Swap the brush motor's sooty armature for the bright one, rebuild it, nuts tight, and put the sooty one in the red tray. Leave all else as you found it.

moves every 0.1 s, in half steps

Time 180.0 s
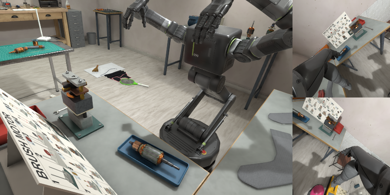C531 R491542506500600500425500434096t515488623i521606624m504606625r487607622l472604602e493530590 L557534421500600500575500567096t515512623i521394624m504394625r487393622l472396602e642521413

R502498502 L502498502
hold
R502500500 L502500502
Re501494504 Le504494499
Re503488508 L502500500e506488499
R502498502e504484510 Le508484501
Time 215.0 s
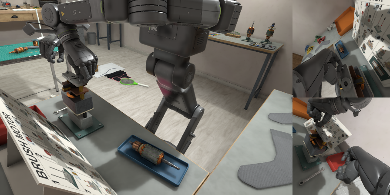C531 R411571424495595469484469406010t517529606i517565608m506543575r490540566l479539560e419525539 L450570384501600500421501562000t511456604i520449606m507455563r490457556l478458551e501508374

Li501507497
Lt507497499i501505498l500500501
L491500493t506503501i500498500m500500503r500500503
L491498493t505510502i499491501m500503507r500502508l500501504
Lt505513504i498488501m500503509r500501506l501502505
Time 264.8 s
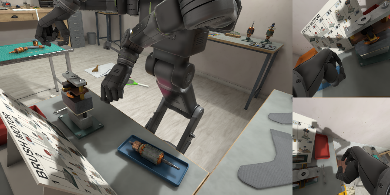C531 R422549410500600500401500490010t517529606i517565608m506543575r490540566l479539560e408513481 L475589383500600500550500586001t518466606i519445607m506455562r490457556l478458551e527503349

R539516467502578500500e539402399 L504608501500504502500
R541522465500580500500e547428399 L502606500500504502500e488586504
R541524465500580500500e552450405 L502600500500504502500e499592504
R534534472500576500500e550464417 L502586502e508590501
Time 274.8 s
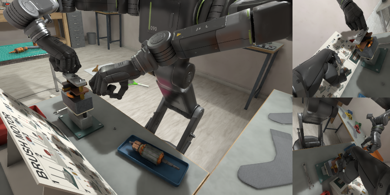C531 R432570400499600500598501481005t518532606i519558608m507545563r490543556l478541552e410515475 L473570363469595494593531517010t517471606i518435608m506457574r490460566l479461559e576501338

R496496503500612498500t500497500m500499505r500498503l500500503e481486598
R496494503498610500500t499500500i499505500m500500506r500498507l501498505
R498496500498608500500m500500506r500500504l501499503e496458578
R500498500498598498500t500501500m500500506r500499503l501498504e501448557
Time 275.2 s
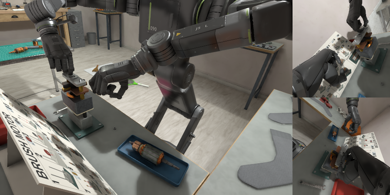C531 R431570400499600500560501420008t517531606i518563608m507544570r490541562l478540556e407510492 L473570364470595494593531517010t517471606i518435608m506457574r490460566l479461559e576501338

R500496500498584498500m500499505r500500502
R500498502498574498500i500499500l501499503
R501498504500572500500r500500502l500500502
R503498504500572500500r500500502e501492506
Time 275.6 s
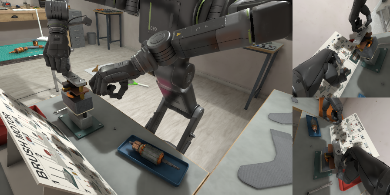C531 R431570400500600500520500402008t518531606i518563608m507544574r490541564l479539559e408501497 L473570364469595494593531517010t517471606i518435608m506457574r490460566l479461559e576501338

R502498502500572500500e496522501
R500498502500582500500r500499501e492556489
R498496502500598500500r500499501
R498496502498610500500
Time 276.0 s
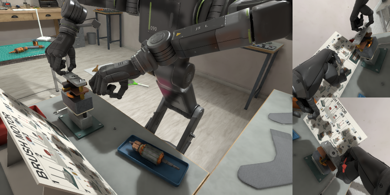C531 R431570401500600501466501406007t518531606i518563608m507543574r490540566l478539560e407508495 L473570364469595494593531517010t517471606i518435608m506457574r490460566l479461559e576501338

R500496502498614502500
R503498504500614502500e516504396
R503498504500614500500e523492391
R503500504502614500500e529488390
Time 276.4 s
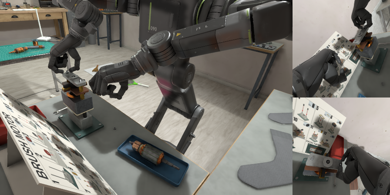C531 R431570401501600499407500464007t518531606i518563608m507543574r490540566l478539560e409509478 L473570364469595494593531517010t517471606i518435608m506457574r490460566l479461559e576501338

R505498503502614500500e540462392
R505498503502614502500e550434397
R505498505504614501500e560422405
R505494505504614499500e564422419
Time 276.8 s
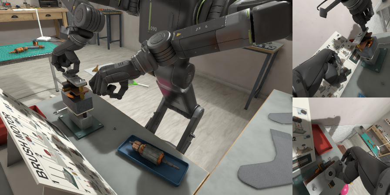C531 R432570402500600500408500539007t518531606i518563608m507543574r490540566l478539560e418499458 L473570363469595494593531517010t517471606i518435608m506457574r490460566l479461559e576501338

R505496503500612500500e556448434
R502498502500588500500
R500500502500546500500
R499502504500514500500
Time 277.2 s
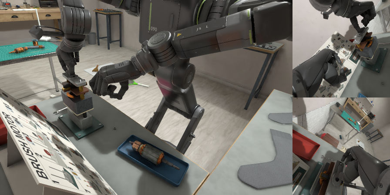C531 R432570401500600500437500577007t518531606i518563608m507543574r490540566l478539560e425493449 L473570363469595494593531517010t517471606i518435608m506457574r490460566l479461559e576501338

hold
hold
hold
hold
Rt500503500i500497500
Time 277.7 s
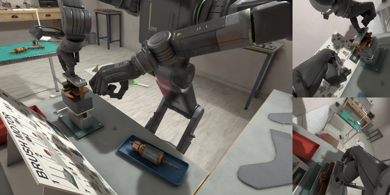C531 R432570402500600500437500578007t518531606i518563608m507543574r490540566l478539560e425493449 L473570364469595494593531517010t517471606i518435608m506457574r490460566l479461559e576501338

Rt500505500i500495500
hold
Ri501495500
Rt500499499i500499499
